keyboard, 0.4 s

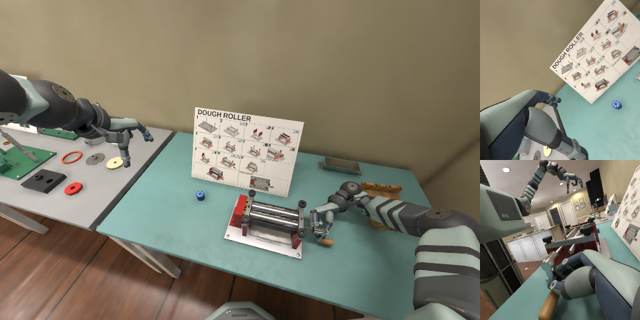R 255 568 223, -27 34 -90, -96 -8 26, 0, tips 13 32 104, 20 45 105, 6 44 106, -9 36 47. L -262 306 336, 0 100 0, -16 0 -99, 81, tips 12 9 104, 20 -88 105, 5 -88 106, -8 -34 55. Base. Camera 1479, 0 72 70, 100 0 0

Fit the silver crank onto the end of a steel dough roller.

R> a2 s1 k2 e2 l1 x1
